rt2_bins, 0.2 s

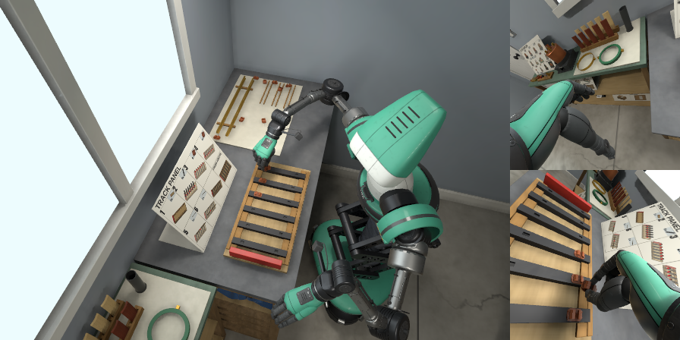R 503 -227 899, 10 5 -99, 68 72 10, 3, tips 16 33 124, 16 58 125, 6 45 65, -10 42 58, -21 41 53. L 515 386 1026, 1 -1 -100, -99 -17 -1, 96, tips 15 12 123, 21 -106 124, 4 -106 125, -13 -107 122, -28 -104 102. Base. Camera 662 646 2046, -8 -60 -80, -99 14 0

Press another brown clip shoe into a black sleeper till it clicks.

0 146 170 128 130 125 149 255 128 130 127 128 126 128 128 128 127 128 128 127 128 129 127 128 128 128 128 128 128 0 128 128 128 128 128 128 128 128 128 128 128 128 128 128 128 128 128 128
